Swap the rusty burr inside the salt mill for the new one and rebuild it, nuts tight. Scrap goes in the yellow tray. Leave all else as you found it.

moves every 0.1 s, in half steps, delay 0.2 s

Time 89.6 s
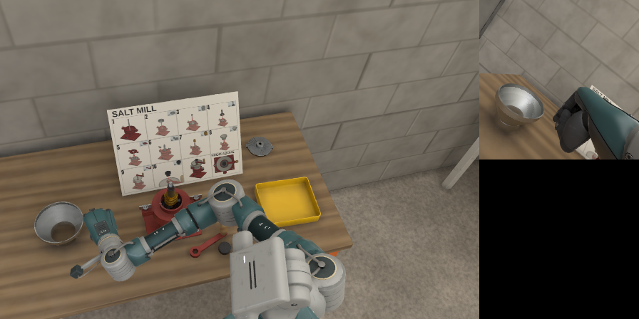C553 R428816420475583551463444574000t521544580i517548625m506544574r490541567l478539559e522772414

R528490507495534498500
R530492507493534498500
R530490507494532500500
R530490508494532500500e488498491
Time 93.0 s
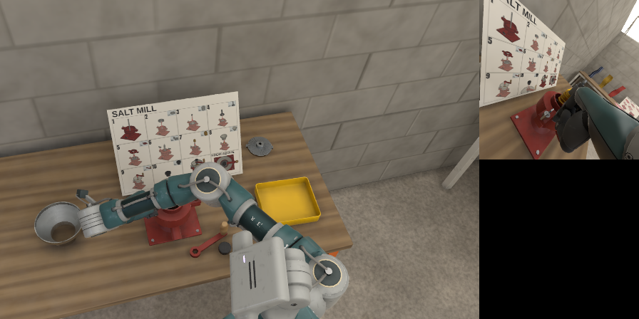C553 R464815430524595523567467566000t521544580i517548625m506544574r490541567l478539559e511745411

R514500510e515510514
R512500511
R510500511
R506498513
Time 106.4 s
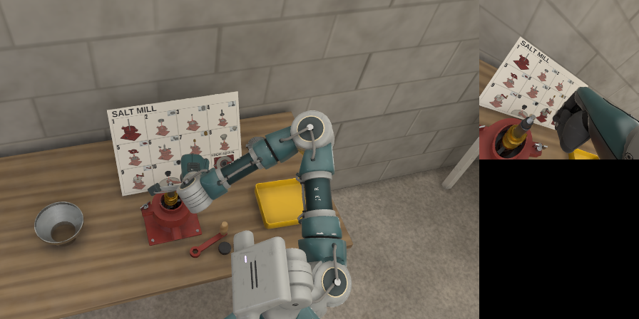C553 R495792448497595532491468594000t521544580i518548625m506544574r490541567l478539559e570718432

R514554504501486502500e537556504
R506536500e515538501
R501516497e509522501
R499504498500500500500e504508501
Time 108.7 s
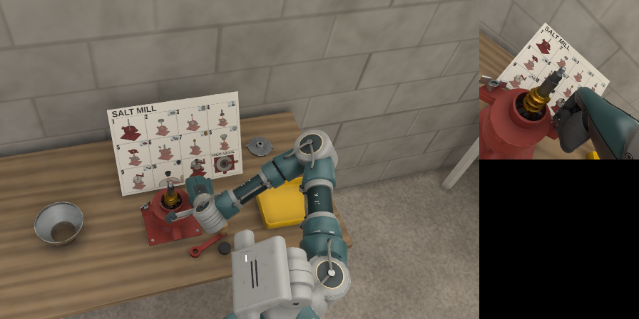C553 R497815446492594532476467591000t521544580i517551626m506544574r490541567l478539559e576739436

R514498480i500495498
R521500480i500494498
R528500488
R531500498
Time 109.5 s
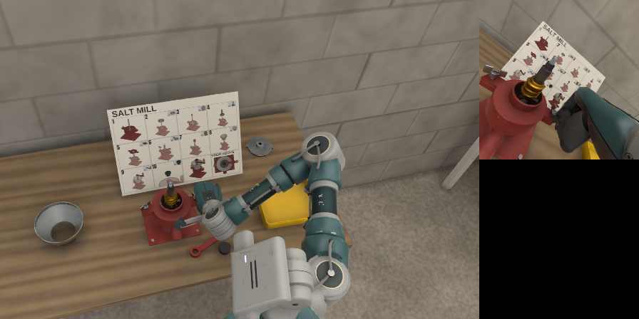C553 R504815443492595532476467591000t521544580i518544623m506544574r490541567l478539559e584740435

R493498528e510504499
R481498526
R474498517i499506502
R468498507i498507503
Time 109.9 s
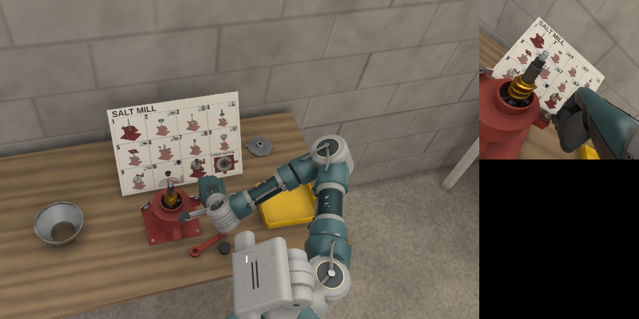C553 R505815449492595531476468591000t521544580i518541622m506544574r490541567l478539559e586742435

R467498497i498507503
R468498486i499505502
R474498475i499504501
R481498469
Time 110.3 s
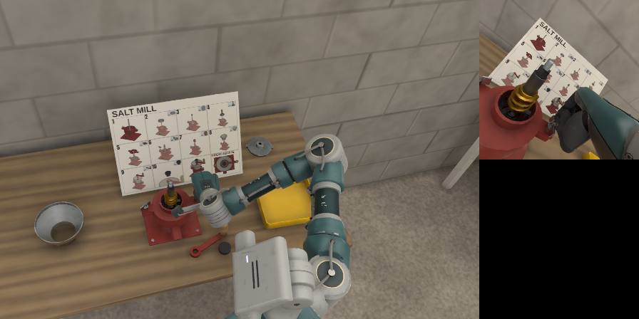C553 R499815451492595532476467591000t521544580i517549625m506544574r490541567l478539559e581742435

R492498465i499501500
R504498463
R514500468e499498498
R523500475i500499500
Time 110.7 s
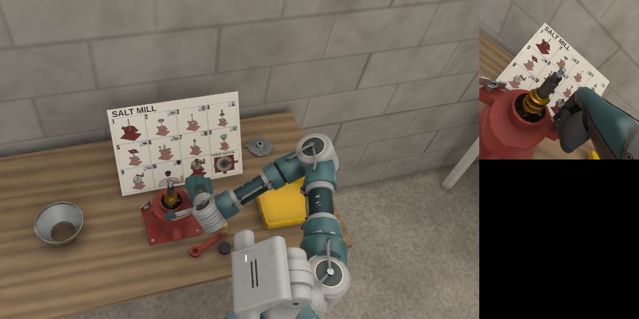C553 R497815445492594532476467591000t521544580i517551626m506544574r490541567l478539559e577744436

R528500484
R532500495i500498499
R530498508i500497499
R527498516i500498499
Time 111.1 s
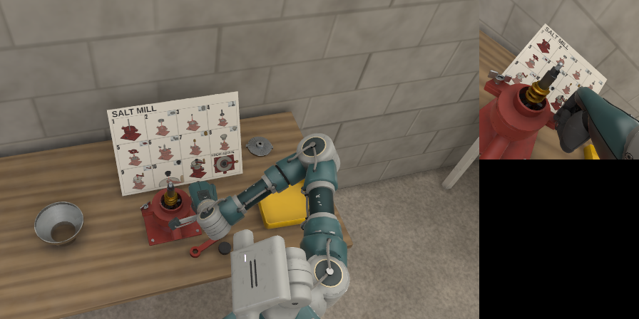C553 R501815441491594532476467591000t521544580i517552626m506544574r490541567l478539559e581743435

R515498524i500499500
R505500528i500499500
R498498518i500499500
R498498507i499504501
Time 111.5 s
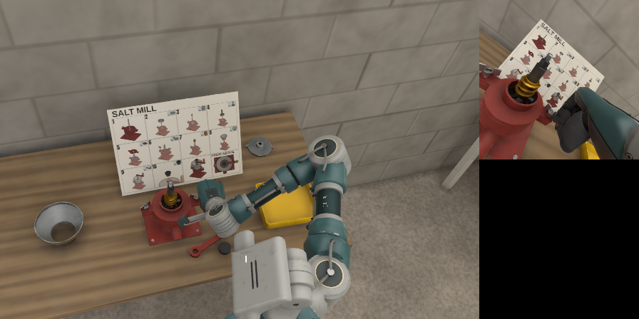C553 R505815445492595532476467591000t521544580i518545623m506544574r490541567l478539559e587743434

hold
Ri498507502
R499498498i498507502
Ri498508503
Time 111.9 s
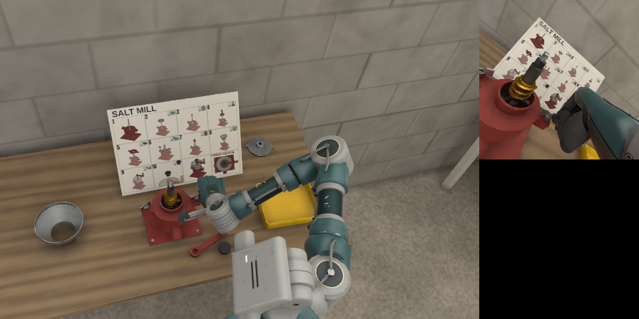C553 R505815447492595531476468591000t521543580i518543623m506544574r490541567l478539559e587743434

hold
Ri499506502
R496498506i499506502
R491498516
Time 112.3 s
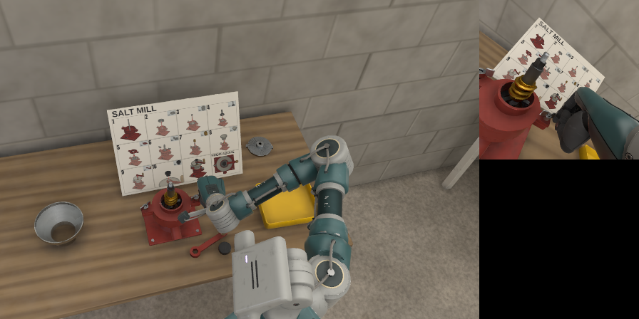C553 R505815447492595532476467591000t521544580i517546624m506544574r490541567l478539559e587743434

R484498520i499506502e490492501
R476498515i499506502
R467498503i499505501
R466498493
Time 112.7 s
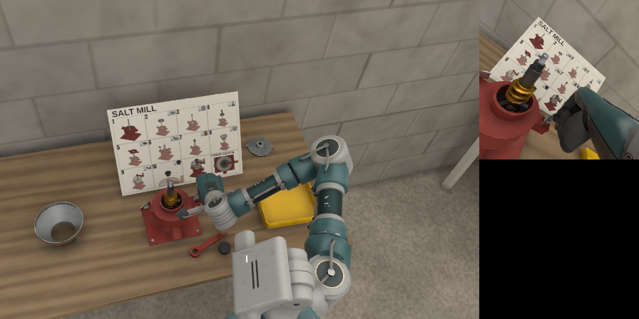C553 R504815450492595532476467591000t521544580i517548625m506544574r490541567l478539559e586742435

R473498482i499501500
R480498473
R489500468
R496500465
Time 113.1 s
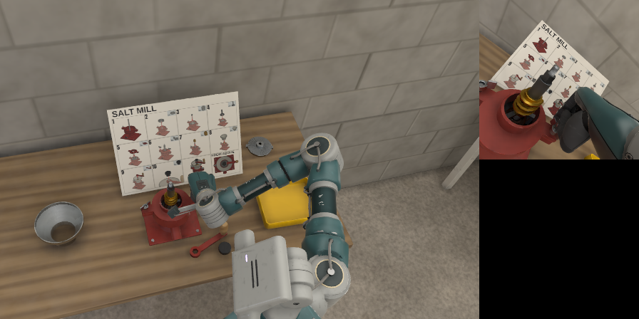C553 R497815449492595532476467591000t521544580i517550625m506544574r490541567l478539559e579742436

R507500466
R517500471i500499500
R527500480
R532500489i500497499
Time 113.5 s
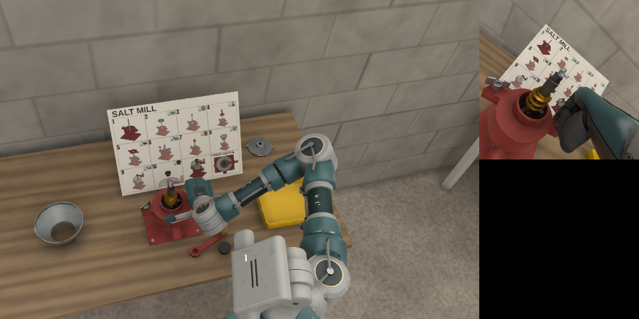C553 R497815444492594532476467591000t521544580i516552626m506544574r490541567l478539559e577743436

R532498500
R531498510
R524500519i500498499
R516500526i500498499e521486495
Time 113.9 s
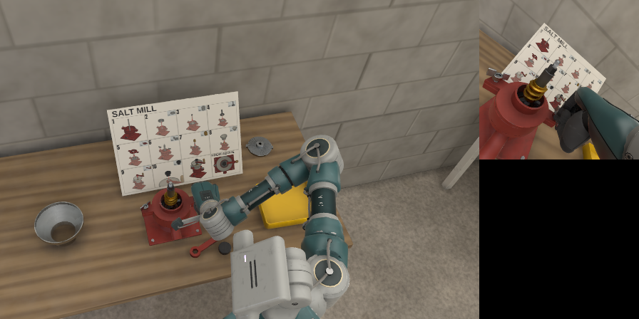C553 R502815442491594532476467591000t521544580i517550625m506544574r490541567l478539559e582744435

R504498530i500499500e508484497
R493498530
R483498525i499502501
R475498519i499505502
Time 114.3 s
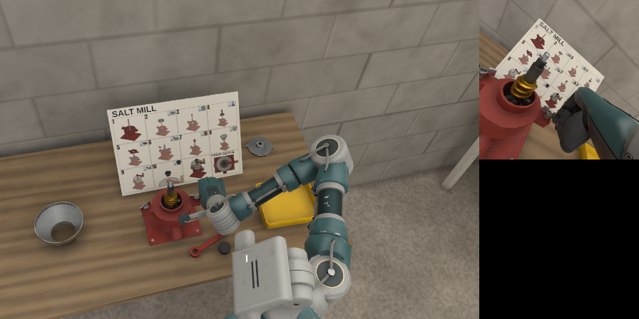C553 R505815446492595532476467591000t521544580i518543623m506544574r490541567l478539559e587742434

R469498509
R465496497i499506502
R468496488i499506502
R473498478
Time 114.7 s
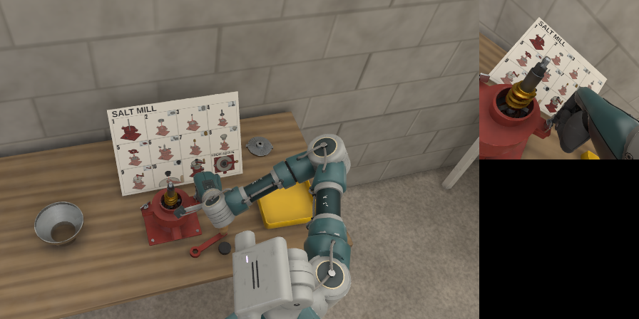C553 R502815451492595532476467591000t521544580i518545624m506544574r490541567l478539559e584742435

R482498468e475498502
R492498465
R503498465
R512498468
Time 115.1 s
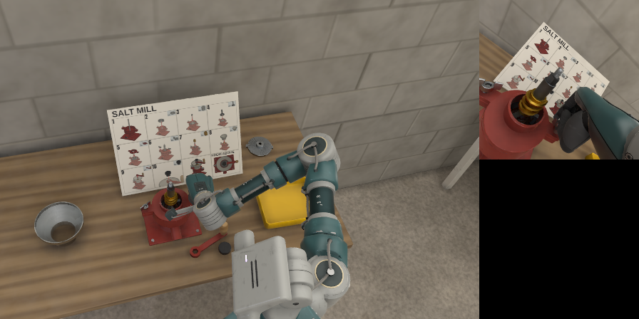C553 R496815447492594532476467591000t521544580i516553626m506544574r490541567l478539559e577742436

R521498476
R528500484
R532500493i500495499
R534500505i500495498
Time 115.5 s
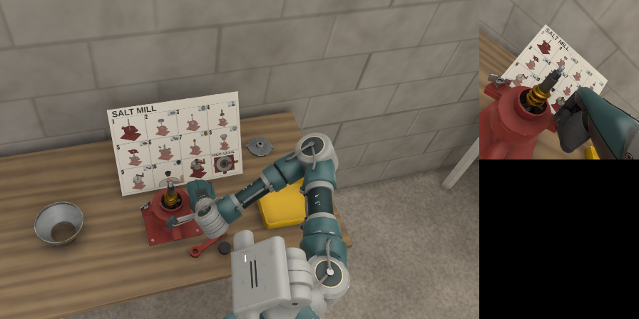C553 R499814442491594532476467591000t521544580i516554626m506544574r490541567l478539559e579743436

R529500517i500495498e532490495
R520500527i500496499e526492495
R508498529
R497498529i500499500
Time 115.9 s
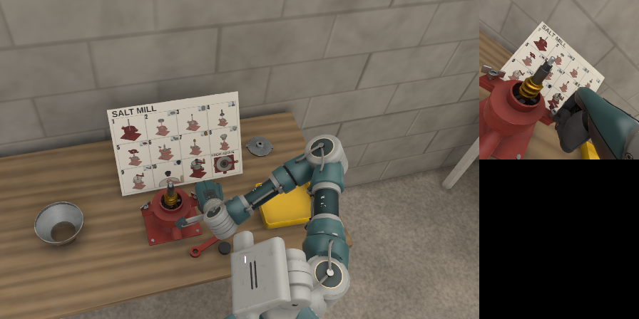C553 R504814443491595532476467591000t521544580i518546624m506544574r490541567l478539559e584742435

R488498525i499502500
R478498522
R471498514
R465496504i499503501
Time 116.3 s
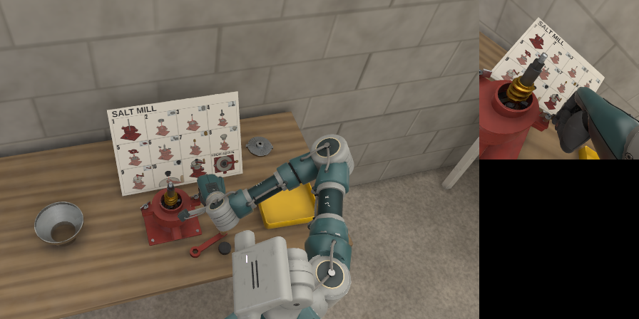C553 R504814449492595531476468591000t521543580i518543623m506544574r490541567l478539559e586742435

R467496490i499504501
R469498479i499504501e463498502
R477498472i499504501
R488498466i499505501
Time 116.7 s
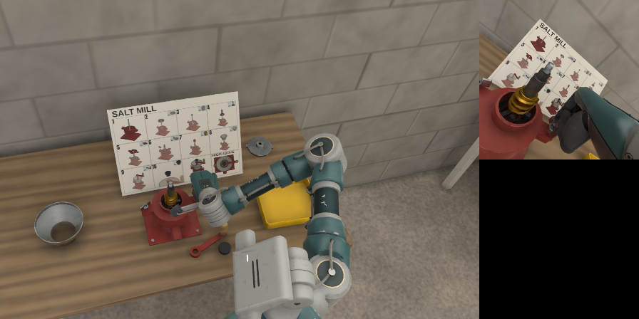C553 R499814450492595532476467591000t521543580i518545624m506544574r490541567l478539559e580742435

R498498471i499504501
Ri499504501
R500498494i500502501
Ri500501500
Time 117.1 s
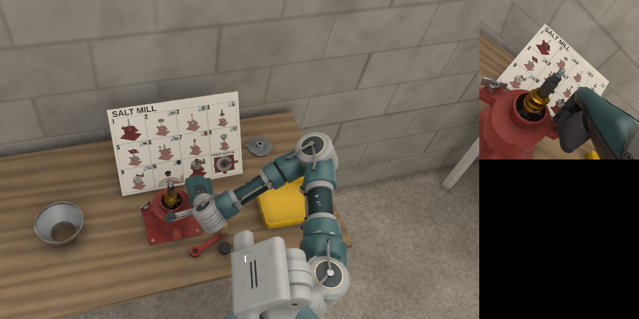C553 R497814445492594532476467591000t521544580i517547624m506544574r490541567l478539559e577742436

hold
R503500490
R506498481i500498500
R513498476
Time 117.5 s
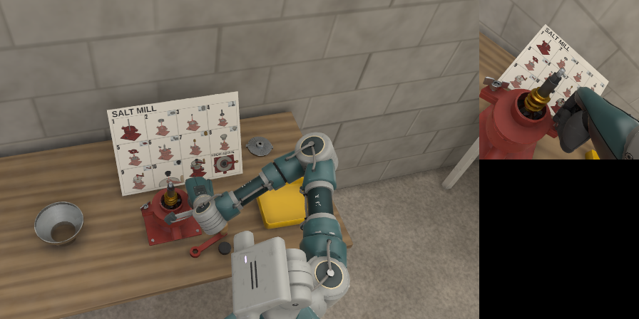C553 R497814445492594532476467591000t521544580i517548624m506544574r490541567l478539559e577742436

R521498480
R528500490i500501500
R529500498
R526500508e528490496
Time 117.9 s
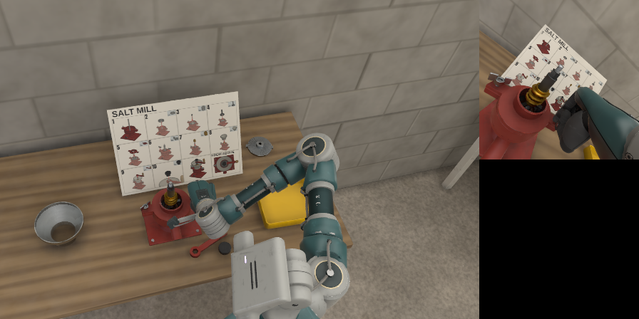C553 R499814442492594532476467591000t521544580i517546624m506544574r490541567l478539559e579743436

R520498516e526490495
R512498523
R507500525
R497496527
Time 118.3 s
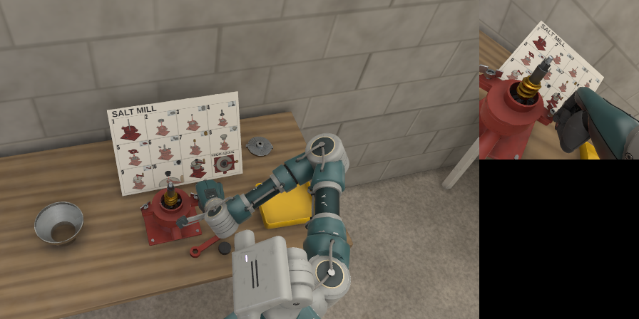C553 R505814443492594532476467591000t521544580i517548624m506544574r490541567l478539559e585741435

R486496522
R481498517
R475500509
R473498501
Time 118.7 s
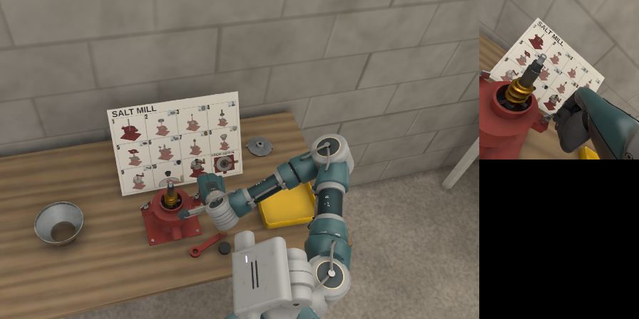C553 R504814450492595532476467591000t521544580i517548624m506544574r490541567l478539559e586741435

R472498493
R474498486
R480498479e471498502
R489498474
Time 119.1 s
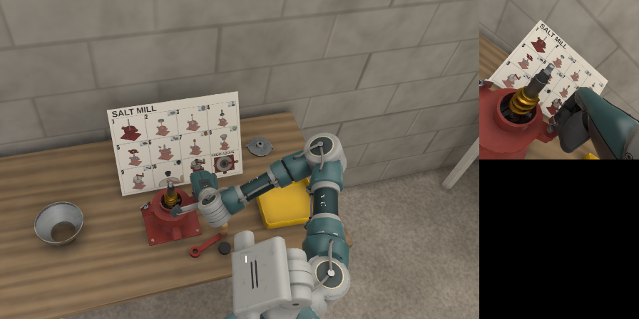C553 R498814450492595532476467591000t521544580i517548624m506544574r490541567l478539559e580742435

R498498471
R502500476
hold
hold
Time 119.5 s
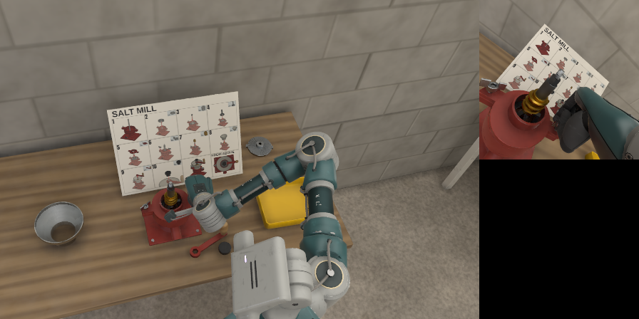C553 R497814446492595532476467591000t521544580i517548624m506544574r490541567l478539559e577741436

hold
R497496503
R494492508
R496480508
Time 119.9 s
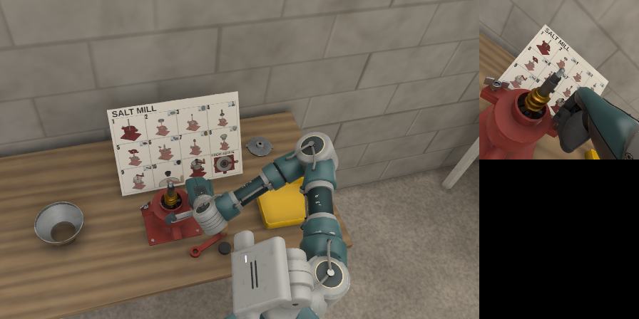C553 R497814445492595532476467591000t521544580i517548624m506544574r490541567l478539559e577742436

R498470501
R499468496
R499474496
hold
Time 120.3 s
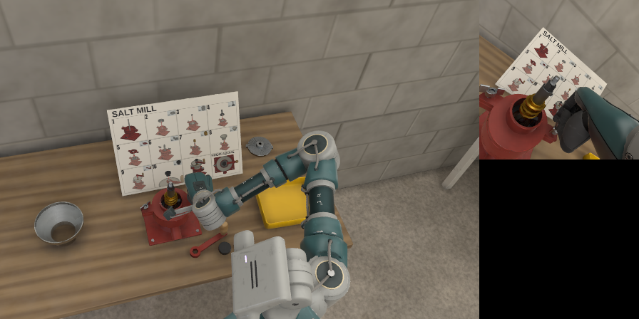C553 R496809446492594532476467591000t521544580i517548624m506544574r490541567l478539559e578739435

R499494498
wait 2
Rt500500502i500503501
Rt499498517i499517504m499501511
Rt497481538i500538504m498512532
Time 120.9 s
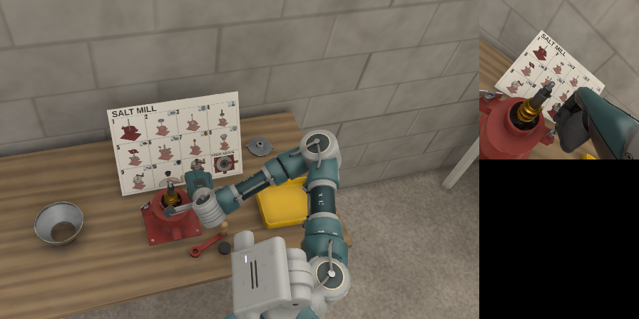C553 R496807446492594532476467591000t521544580i517548624m506544574r490541567l478539559e579739435

Rt495458541i504545501m499541547
Rt496448524i505538497m501554538l501500500
Rt498463506i506523496m502548517
Rt499482498m502527502
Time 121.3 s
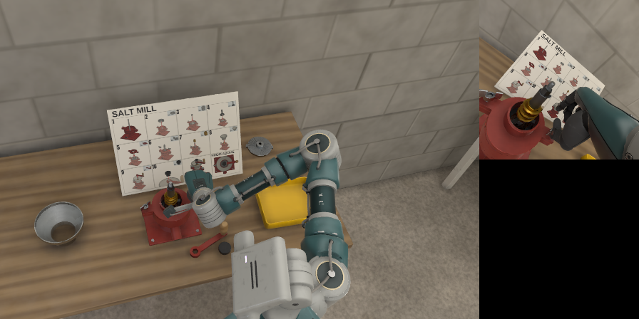C553 R496807446492594532476467591028t518527618i518583629m504556609r490541567l478539559e579739435

Rt499493498
hold
hold
R501496497495490498500t500505501i500490501m500494500e518488498
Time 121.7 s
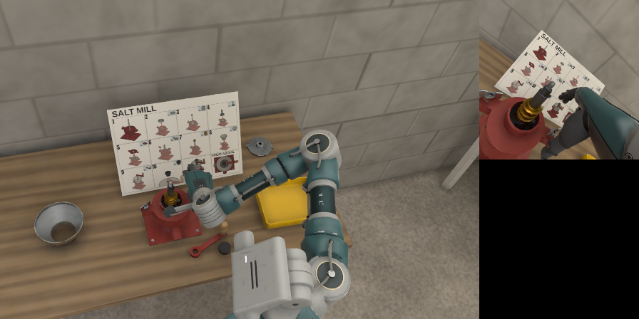C553 R496807446492595532476467591096t515489623i523606624m507606625r490541567l479539559e579739435

R504494499490482497500t500512502i500484502m500489500
R508494499488478496500t500516501i500485501m500488500
R508496499488476496500t500513500i500488500m500488500
R504494501488474496500t500510500i500489500m500488500
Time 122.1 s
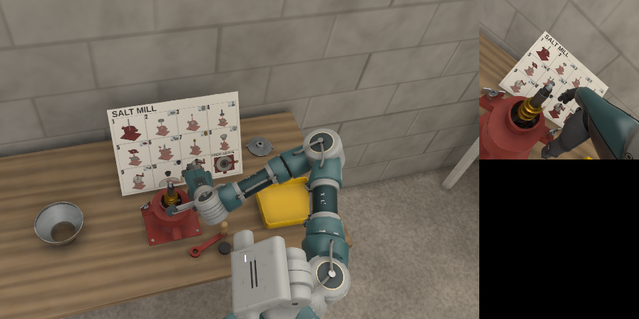C553 R496807446491596528470471591090t515493624i523596625m507600625r490541567l479539559e582737435

R504494501490476495500t500511500i500489500m500488500
R504494501490476495500t500514500i500488500m500488500
R504494501489476493500i500488500m500488500e528486490
R504494499489476493500t500510500i500495500m500488500
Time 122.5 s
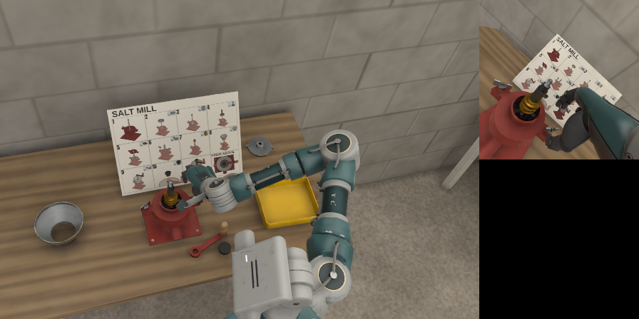C553 R498806446491598518453480586058t515509625i523581626m507585625r490541567l479539559e591735433

R506496498489476493500t500504500i500496500m500495500
R506496500491476493500t500503500m500496500
R504494501491476493500t500499500i500499500m500499500
R504496499490476491500t501508499i500495499m500495499r500500498
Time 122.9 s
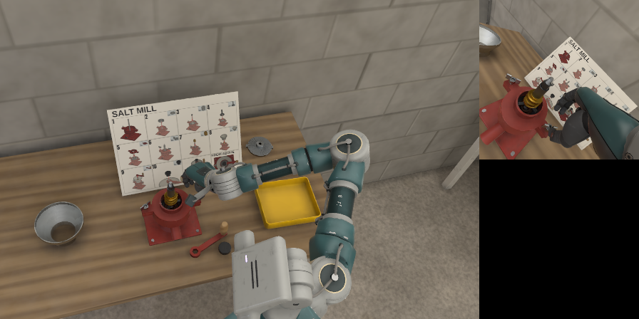C553 R499806446493599509438489578034t515522625i523571626m507571625r490541567l479539559e596733431

R504500499490478491500t500502500i500499500m500499500r500500499
R501508497494484494500t500507499i500497499m500497499e497490499
R501516497t499499500i500502500m500501500
R499512498500498500500
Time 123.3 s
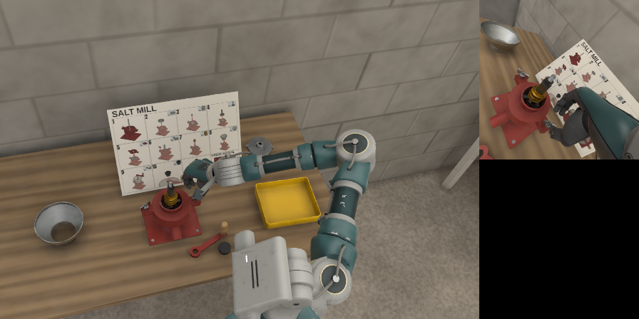C553 R500805447499600501425498567026t516526624i523567625m507568625r490541566l479539559e599731430

hold
hold
hold
hold
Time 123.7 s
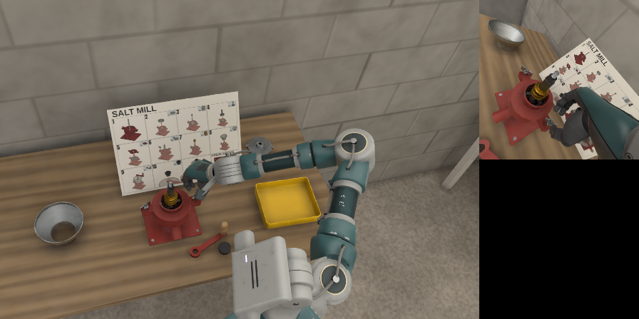C553 R500807447500600500423500564028t515525624i523569625m507568625r490541566l479539559e598730430

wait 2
R501514496500494500500e503516501
R503528497500488500500e509530501
R504532499500488500500e509528501
R501526497500492500500
R499520496
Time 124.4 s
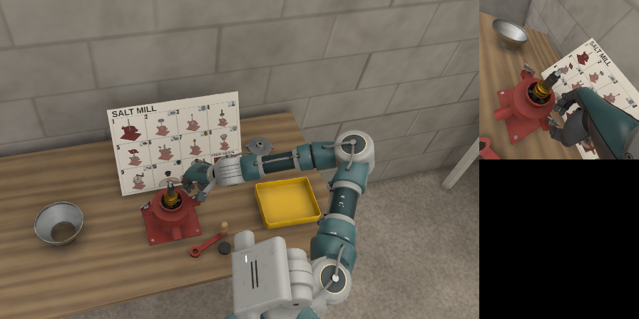C553 R500810446500600500421500561028t515525624i523569625m507568625r490541566l479539559e599733431

R499516496
hold
hold
hold
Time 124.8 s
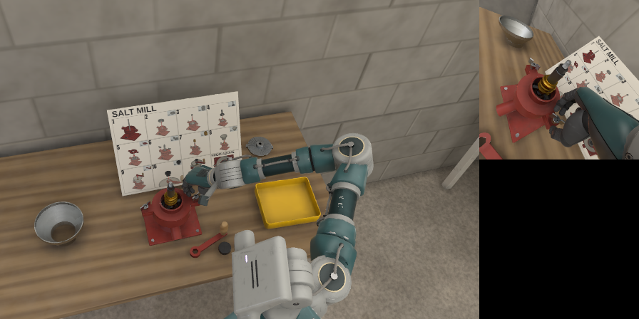C553 R500815447500600500418500558028t515525624i523569625m507568625r490541566l479539559e598736431

Rt500504500i500496500m500496500
hold
Rt500504500i500496500m500496500
Rt500504500i500496500m500496500
Ri500496500m500496500
